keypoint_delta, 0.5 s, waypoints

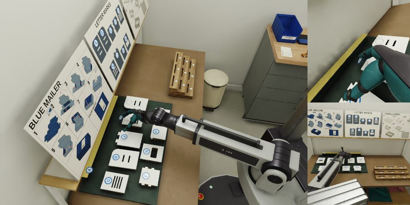R -133 1047 788, -77 59 -24, -17 17 97, 93, tips 15 -10 122, 24 104 119, 6 105 123, -8 32 78, -18 32 70. Base. Camera 1139, 2 75 67, 100 -3 0

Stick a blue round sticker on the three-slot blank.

R496490509539548507552548509t501500500i500500500m500500500r499500499l500500500 B500500500
